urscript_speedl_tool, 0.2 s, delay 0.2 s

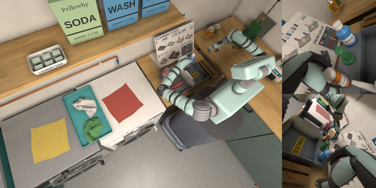R 667 1042 849, 0 100 0, -100 0 -10, 48, tips 12 9 104, 17 69 105, 4 70 106. L 399 1128 776, 0 100 1, -16 1 -99, 48, tips 12 -9 104, 18 -69 105, 4 -70 105. Base. Camera 1234, 4 92 39, 100 -4 0

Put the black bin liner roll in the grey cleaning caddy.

speedl(in_tool([0.000, 0.000, 0.000, 0.00, 0.00, 0.00]), a=5) # right
rq_move(103) # right
set_thumb([0.000, 0.000, 0.000]) # right
set_index([0.000, 0.000, 0.000]) # right
set_middle([0.000, 0.000, 0.000]) # right
speedl(in_tool([-0.004, 0.029, -0.094, 0.00, 0.00, 0.00]), a=5) # left
rq_move(73) # left
set_thumb([0.000, 0.000, 0.000]) # left
set_index([0.000, 0.000, 0.000]) # left
set_middle([0.000, 0.000, 0.000]) # left
set_base([0.000, 0.000, 0.00])
